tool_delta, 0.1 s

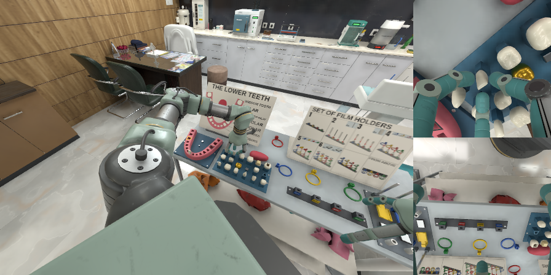R 403 390 59, 0 100 0, -58 0 81, 142, tips 0 -82 147, 71 41 147, -71 41 147. L 151 595 469, -1 100 0, 79 0 -61, 22, tips 0 19 147, 17 -9 147, -17 -9 146. Base. Head 54 46. Camera 646, 0 72 69, 100 0 0

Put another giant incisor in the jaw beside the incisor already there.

R501501500 L501500514500501500499t500500500i500500500m500500500 B500500500
